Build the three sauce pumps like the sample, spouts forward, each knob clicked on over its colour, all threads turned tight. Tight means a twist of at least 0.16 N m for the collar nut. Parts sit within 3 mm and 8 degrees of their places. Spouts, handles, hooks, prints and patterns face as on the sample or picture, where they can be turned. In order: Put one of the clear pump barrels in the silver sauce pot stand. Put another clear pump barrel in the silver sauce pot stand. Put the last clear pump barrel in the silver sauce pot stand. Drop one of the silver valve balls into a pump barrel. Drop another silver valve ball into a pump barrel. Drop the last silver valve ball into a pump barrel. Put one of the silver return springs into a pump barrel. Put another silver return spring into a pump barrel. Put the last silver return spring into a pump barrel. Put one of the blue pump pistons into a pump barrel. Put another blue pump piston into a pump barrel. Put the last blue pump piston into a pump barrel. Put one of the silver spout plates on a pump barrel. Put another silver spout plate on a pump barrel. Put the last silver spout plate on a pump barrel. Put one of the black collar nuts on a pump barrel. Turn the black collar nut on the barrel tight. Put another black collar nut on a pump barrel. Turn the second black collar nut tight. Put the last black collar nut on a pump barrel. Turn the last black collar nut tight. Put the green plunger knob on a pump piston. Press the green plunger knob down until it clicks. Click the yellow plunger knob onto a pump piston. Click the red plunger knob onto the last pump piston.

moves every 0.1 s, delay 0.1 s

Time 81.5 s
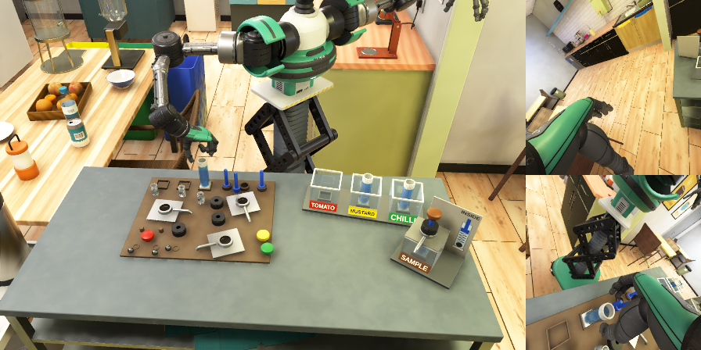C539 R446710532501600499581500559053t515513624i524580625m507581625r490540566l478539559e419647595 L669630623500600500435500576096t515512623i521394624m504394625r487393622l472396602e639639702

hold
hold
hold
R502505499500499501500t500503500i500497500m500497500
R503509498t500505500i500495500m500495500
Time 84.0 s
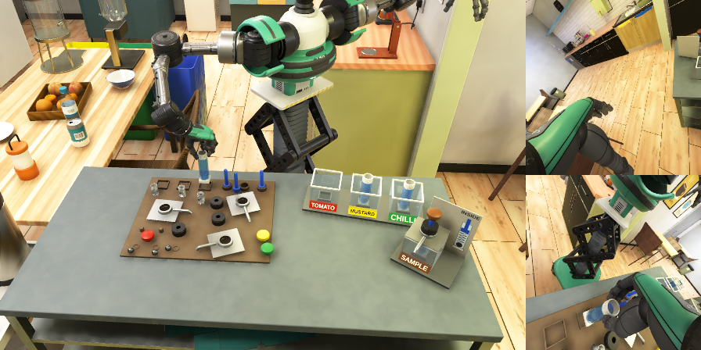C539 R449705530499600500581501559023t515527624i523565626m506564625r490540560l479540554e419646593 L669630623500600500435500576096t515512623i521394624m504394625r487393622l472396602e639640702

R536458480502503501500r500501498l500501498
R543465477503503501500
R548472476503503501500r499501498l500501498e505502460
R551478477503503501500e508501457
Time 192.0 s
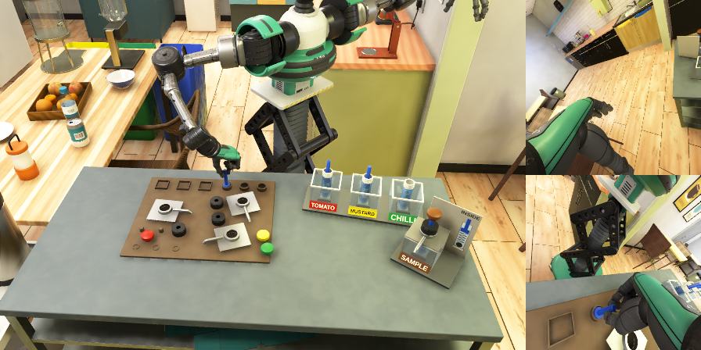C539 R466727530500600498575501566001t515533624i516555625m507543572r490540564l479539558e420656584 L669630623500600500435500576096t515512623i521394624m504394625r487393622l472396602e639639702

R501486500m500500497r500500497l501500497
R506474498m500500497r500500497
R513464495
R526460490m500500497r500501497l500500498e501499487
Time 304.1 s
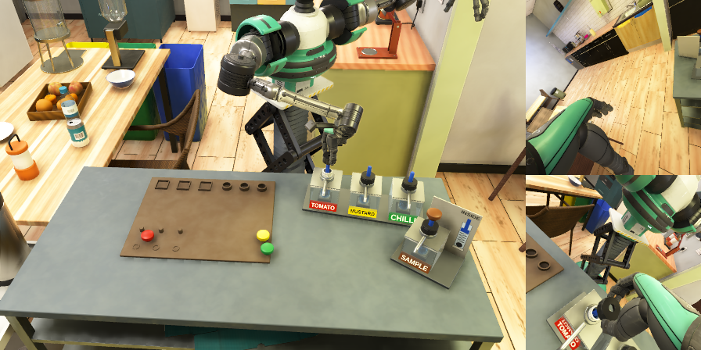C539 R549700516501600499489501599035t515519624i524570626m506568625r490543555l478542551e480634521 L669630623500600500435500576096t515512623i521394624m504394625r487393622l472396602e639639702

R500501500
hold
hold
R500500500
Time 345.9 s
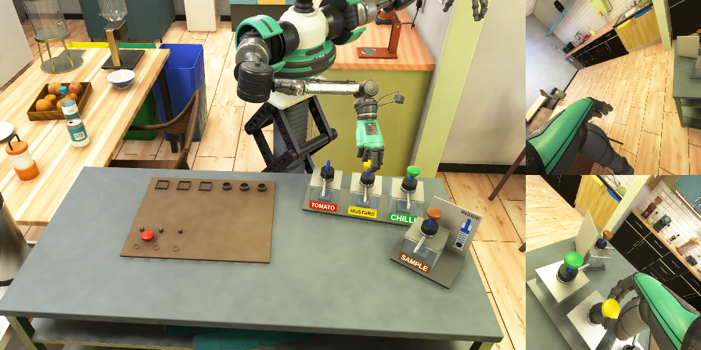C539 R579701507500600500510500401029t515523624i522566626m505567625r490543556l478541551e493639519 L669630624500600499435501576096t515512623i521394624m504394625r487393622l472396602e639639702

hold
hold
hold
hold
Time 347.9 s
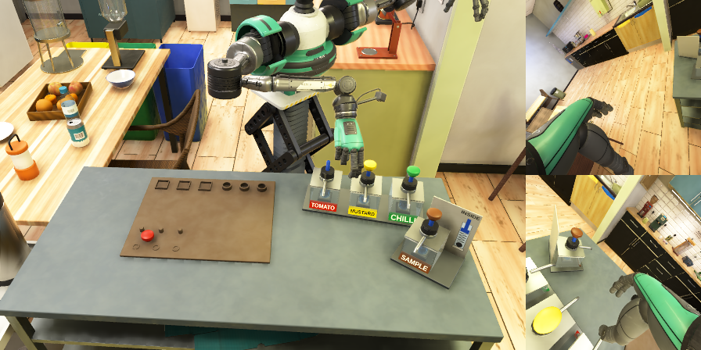C539 R560690492499600500511500401060t515509624i524584626m506585625r490540565l478539557e472638522 L669630623500600500435500576096t515512623i521394624m504394625r487393622l472396602e639639702

R449509469500500500500
R447511471
R446512473
R445514476500500500500
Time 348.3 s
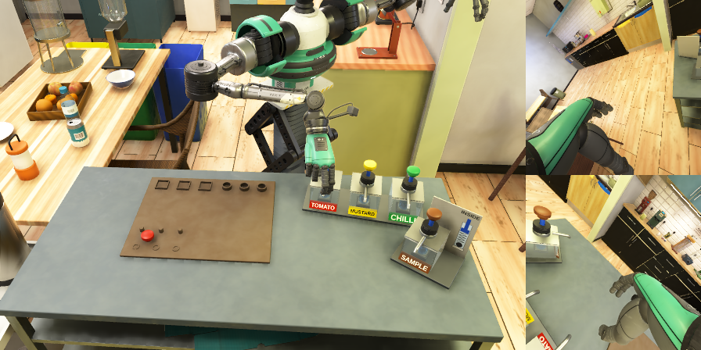C539 R536695478499600500511501401060t515509624i524584626m506585625r490540566l479539559e454643530 L669630623500600499435500576096t515512623i521394624m504394625r487393622l472396602e639639702

R445515478
R445515480
R444515482
R444516484
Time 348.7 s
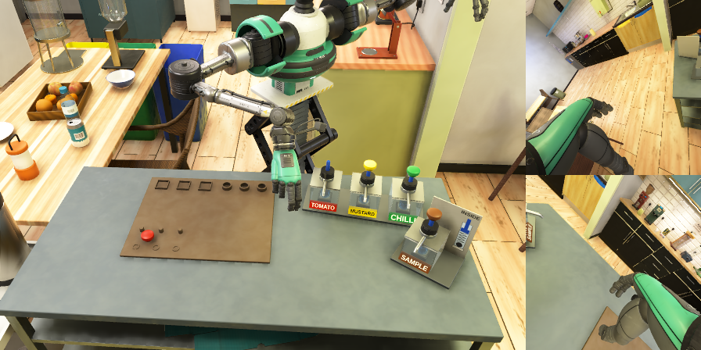C539 R514701469499600501511501401060t515509624i524584626m506585625r490540566l479539559e441647540 L669630623500600500435500576096t515512623i521394624m504394625r487393622l472396602e639639702

R443517487e479508527
R443517489e482509526
R442517491e483509526
R442516493
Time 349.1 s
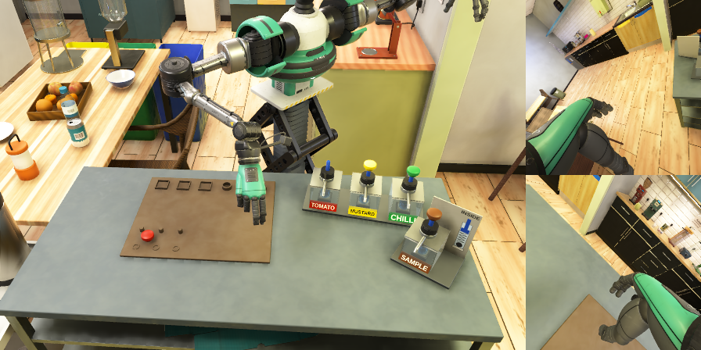C539 R490708463498600501511501401060t515509624i524584626m506585625r490540566l479539559e433650550 L669630623500600500435500576096t515512623i521394624m504394625r487393622l472396602e639640702

R441517497
R441517499
R442516500
R442517502e492506519
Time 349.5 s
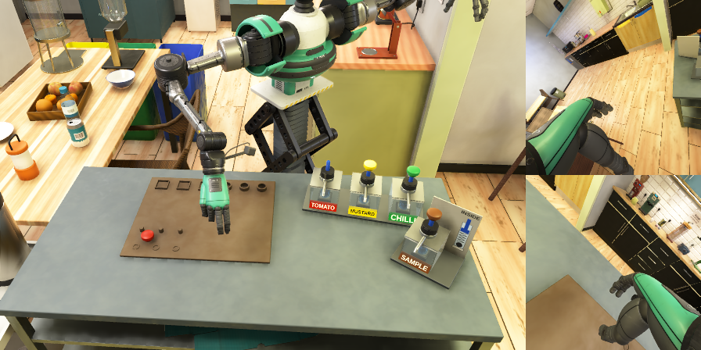C539 R466714462498600501511501401060t515509624i524584626m506585625r490540566l479539559e427652560 L669630623500600500435500576096t515512623i521394624m504394625r487393622l472396602e639639702

R442516504e493507518
R441516506e494506517
R441516509e495506515
R442516511
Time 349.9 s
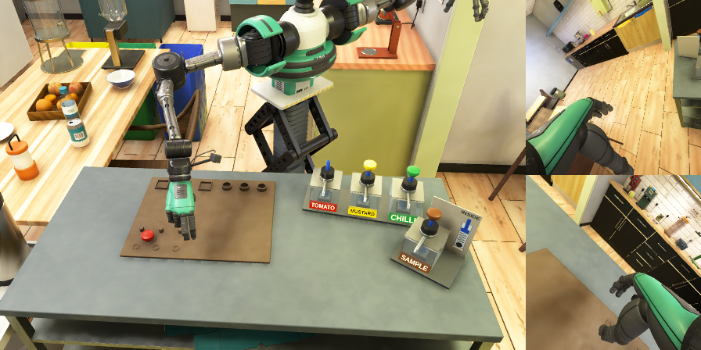C539 R443721463499600501511501401060t515509624i524584626m506585625r490540566l479539559e424654567 L669630623500600500435500576096t515512623i521394624m504394625r487393622l472396602e639639702

R443516512
R444515513
R449514514
R458513513
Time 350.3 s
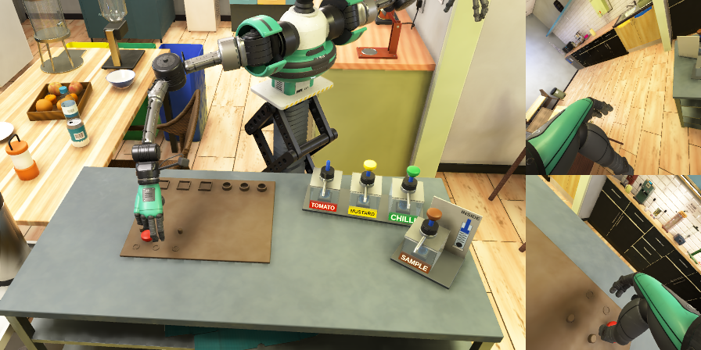C539 R420728468499600501511501401060t515509624i524584626m506585625r490540566l479539559e423657572 L669630623500600500435500576096t515512623i521394624m504394625r487393622l472396602e639639702

R474511508
R487510504
R496506500
R499503500
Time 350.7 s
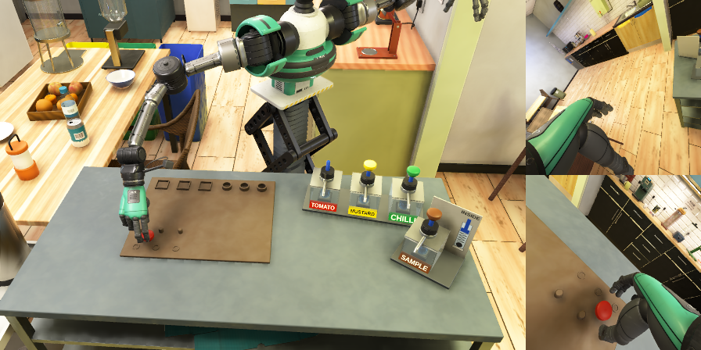C539 R410732471499600501511501401060t515509624i524584626m506585625r490540566l479539559e423660574 L669630623500600500435500576096t515512623i521394624m504394625r487393622l472396602e639639702

hold
hold
R500500500
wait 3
R501505500t500506500i500495500m500495500
R501509500
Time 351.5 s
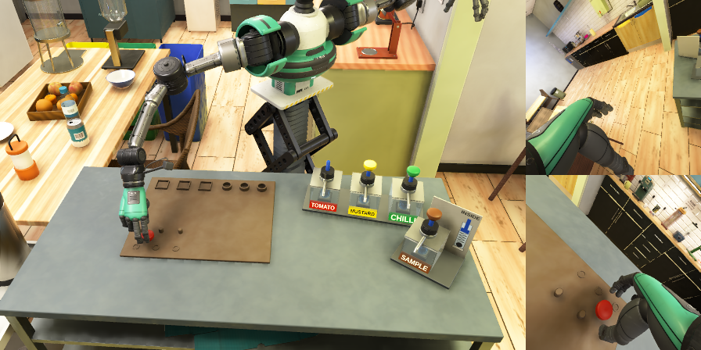C539 R410733471499600501511501401060t515509624i524584626m506585625r490540566l479539559e423660573 L669630623500600500435500576096t515512623i521394624m504394625r487393622l472396602e639639702

R501512500i500495500m500495500
R500511500t500504500i500495500m500495500
R500509500t500504500i500495500m500495500
R500505500i500495500m500495500
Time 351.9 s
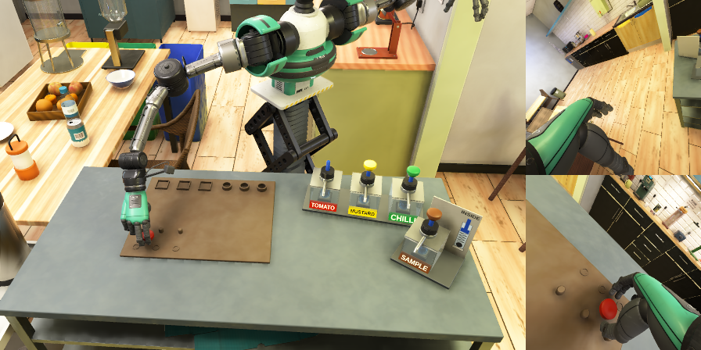C539 R410737471499600501511501401048t515515624i524578626m506579625r490540566l479539559e424662572 L669630623500600500435500576096t515512623i521394624m504394625r487393622l472396602e639639702

Rt500504500i500494500m500495500
Rt500504500i500494500m500496500
R500500500t500504500i500494500m500496500
Rt500504500i500494500m500496500
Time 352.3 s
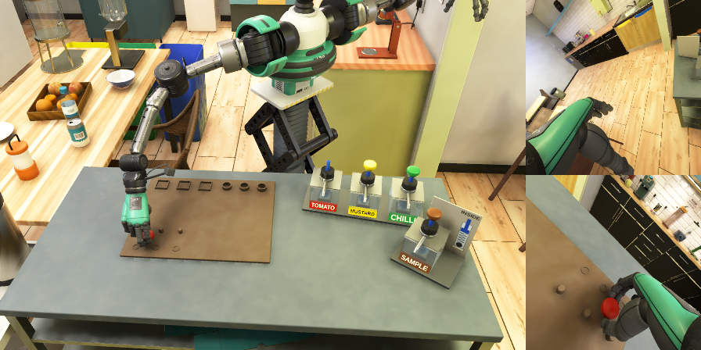C539 R410739471499600501511501401037t515520624i524571626m506572625r490540566l479539559e424662572 L669630623500600500435500576096t515512623i521394624m504394625r487393622l472396602e639639702

Rt500499500i500499499m500496500
Rm500496500
Rm500495500
Rt501511498i499494499m500497499
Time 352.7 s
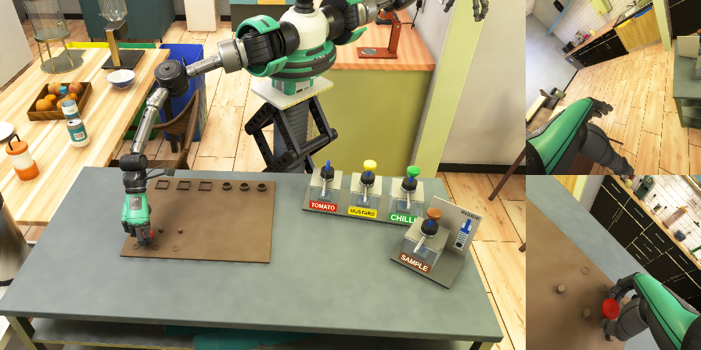C539 R410739471499600501511501401034t515519624i524569625m506568625r490540566l479539559e424662572 L669630623500600500435500576096t515512623i521394624m504394625r487393622l472396602e639639702

Rt502527493i499487497m500491496r500500497l500500498
Rt503536489i498483496m499487494
Rt503533489r500500497l501500497
Ri497483495m499485494r500500497
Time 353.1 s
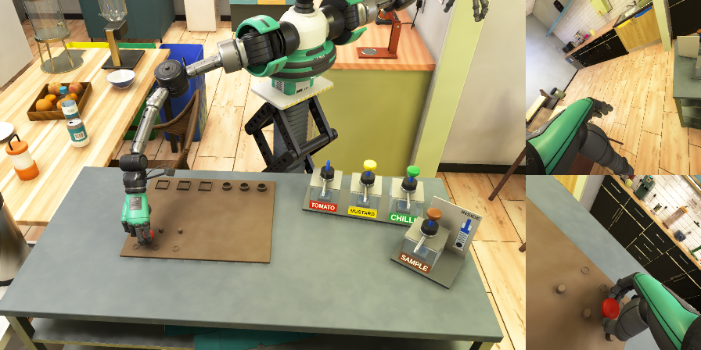C539 R410739471499600501511501401030t514522624i524567625m506567625r490540564l479539558e424662572 L669630623500600500435500576096t515512623i521394624m504394625r487393622l472396602e639639702

Rt504532489r500500497l501501498
Rr500500497l500500498
hold
R500499500i498482494r500501497l500500498
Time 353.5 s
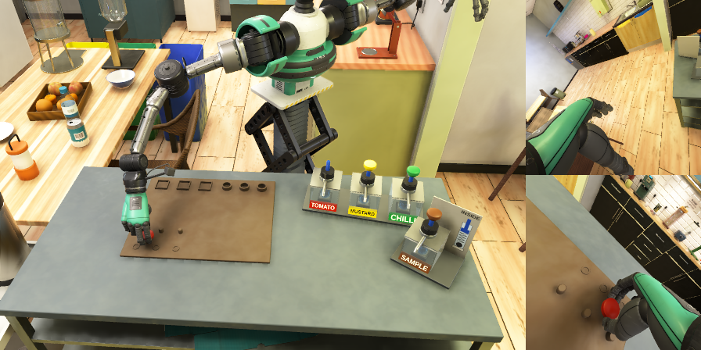C539 R410738471499600501511501401030t514523624i523567625m506567625r490540560l479539555e424662572 L669630623500600500435500576096t515512623i521394624m504394625r487393622l472396602e639639702

R500494500
R502486500500498500500
R512474503500494500500r500501498l500501498
R524466506500489499500e495494515
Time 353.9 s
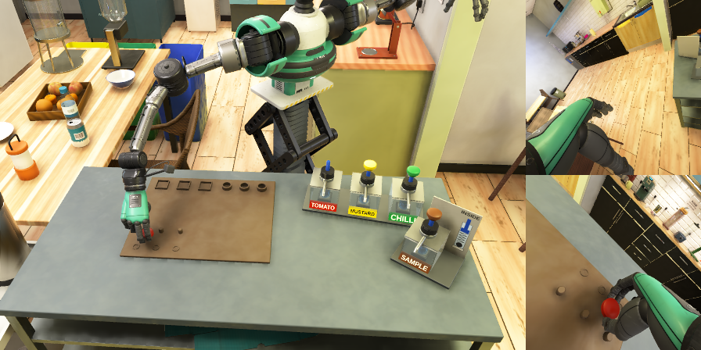C539 R411735471499600500513501401030t514523624i524567625m506567625r490541558l479540553e423661573 L669630623500600500435500576096t515512623i521394624m504394625r487393622l472396602e639639702

R537465510500483499500t504534488i498481494m500484493e495496516
R547470512500478500500t505538485i497479492m500482492r499501499l500501499e497500516
R553477513500475500500t506542482i497477491m500480491e498500510
R555481513500474499500t506544481i497476491r500502499
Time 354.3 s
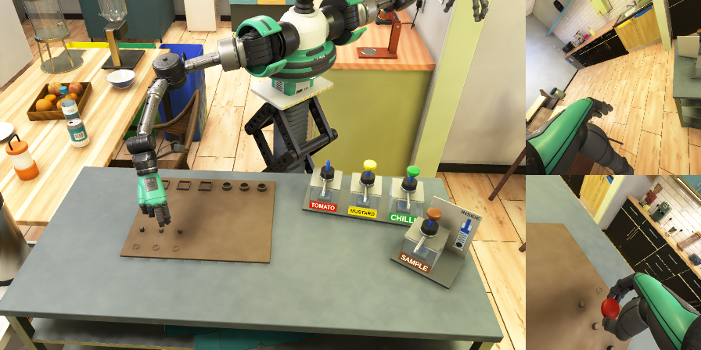C539 R426722476498600500537500407029t514523624i524567625m506567625r490542556l478541551e422660579 L669630623500600500435500576096t515512623i521394624m504394625r487393622l472396602e639639702

R556486515500474499500
R557487516500474499500m498479490
R558487516500474499500
R558487516501474499500
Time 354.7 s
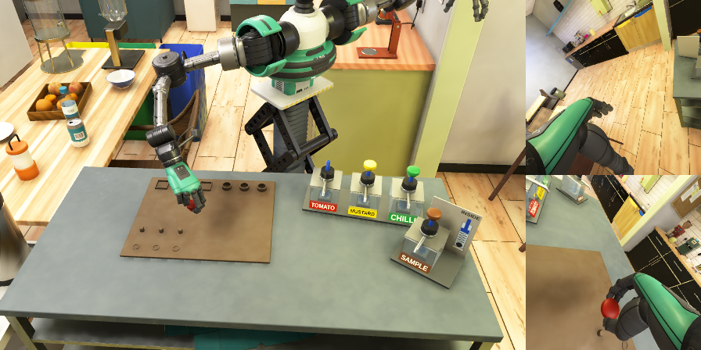C539 R449716482498600498567500426029t513523624i526566625m508567625r490543556l478541551e421659581 L669630623500600500435500576096t515512623i521394624m504394625r487393622l472396602e639639702

R558488516501474499500t509544480e502500489
R557489516500474500500e503501486
R557488517500474499500e504501483
R556488518500474499500t508541483i495479492m497481492
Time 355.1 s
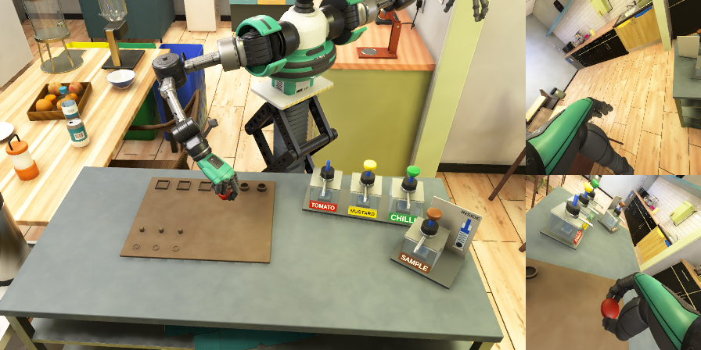C539 R472711488498600498589500455029t514523624i526566625m508567625r490543556l478541551e422658577 L669630623500600500435500576096t515512623i521394624m504394625r487393622l472396602e639639702

R556488518500474500500t508542482i495478492m497480491
R556488517500474500500t508541482m498481491
R555488518501475500500t506538485i497480493m500484493l500501500
R555488518501475500500t504534488i497481493m500487494
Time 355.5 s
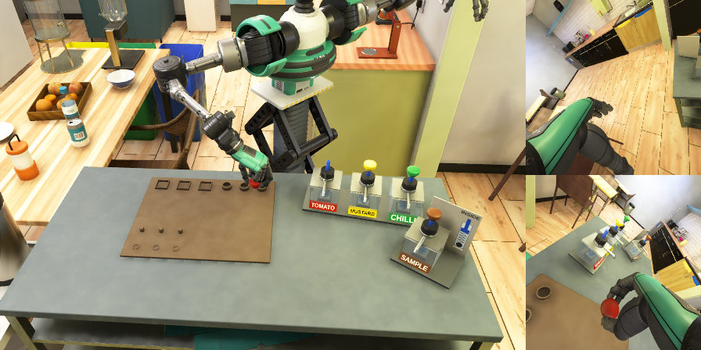C539 R495706496499600497600501490029t517522624i524567625m505566625r490543556l478541551e424656567 L669630623500600500435500576096t515512623i521394624m504394625r487393622l472396602e639639702

R555488519500475500500t503532489i497482494m500487495e517491464
R555488519500475499500e521489462
R554488519500475499500t504537486i497480493m500485494e525486461
R554487519500475500500t504541483i497477491m499483492
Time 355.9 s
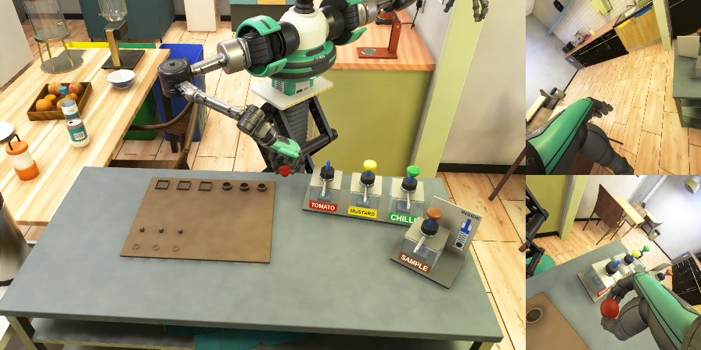C539 R517701503500600497597501526029t517522624i524567625m506566625r490544556l478542551e431652552 L669630623500600500435500576096t515512623i521394624m504394625r487393622l472396602e639639702

R555488520500476500500t504544480i497475490m499481491
R554489520500478500500
R548491518500484500500
R539493515500491500500e529486479 Le499500500
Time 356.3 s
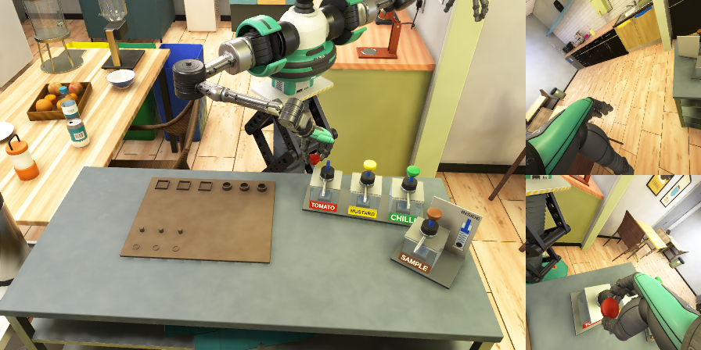C539 R539697512500600497583502556029t515523624i525567625m506566625r490544556l478542551e445645536 L669630623500600500435500576096t515512623i521394624m504394625r487393622l472396602e639639702

R524498510500496499500
R511503505t505540483i495478491m499483492
R503505502t505536487i496480493m500485494
R501503500t504532489i497482494m500487495
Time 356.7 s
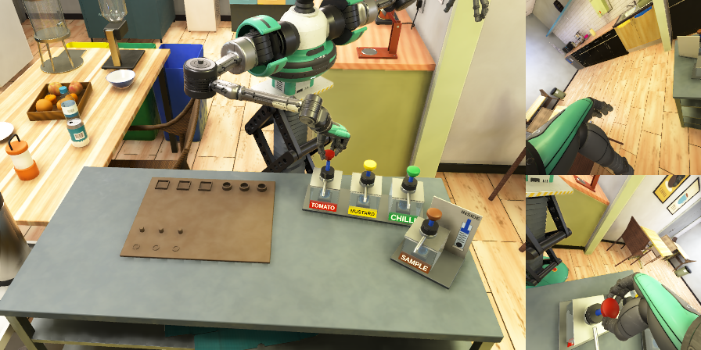C539 R548697515500600497580502560029t515523624i524567625m505566625r490544556l478542551e454641530 L669630623500600500435500576096t515512623i521394624m504394625r487393622l472396602e639639702

hold
hold
hold
hold
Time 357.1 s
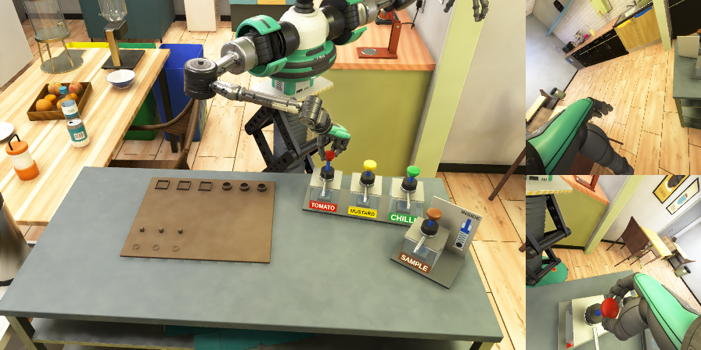C539 R548697515500600497580501560029t516522624i524567625m506566625r490544556l478542551e454641530 L669630623500600500435500576096t515512623i521394624m504394625r487393622l472396602e639639702

hold
R500500500501500500500
R501500500502500501500
R502501500502500502500
R501504499
R500506500
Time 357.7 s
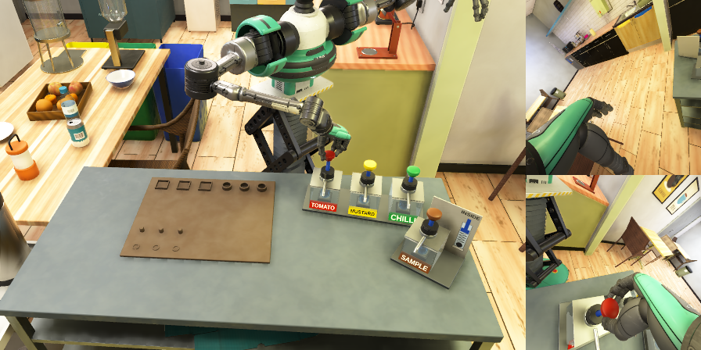C539 R549697515499600499580501560029t516522624i524567625m506566625r490544556l478542551e455641529 L669630623500600500435500576096t515512623i521394624m504394625r487393622l472396602e639639702

R500506500
R500505501
R500506500
R500506500
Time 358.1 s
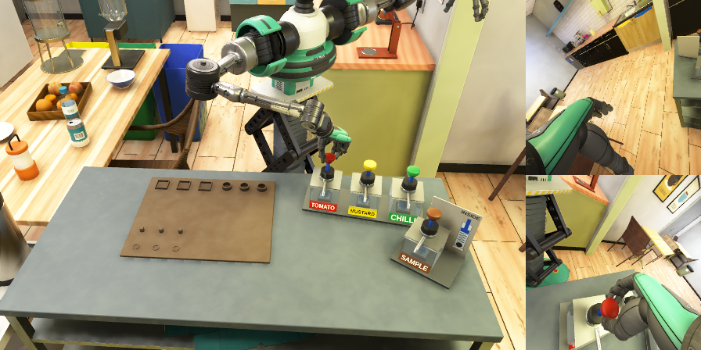C539 R549700515499600499580501560029t516522624i524567625m506566625r490544556l478542551e455642529 L669630623500600500435500576096t515512623i521394624m504394625r487393622l472396602e639639702

R500506500
R500506500
R499508500t503536486i496479492m499485493
R499510500t504540483i496477491m499483492
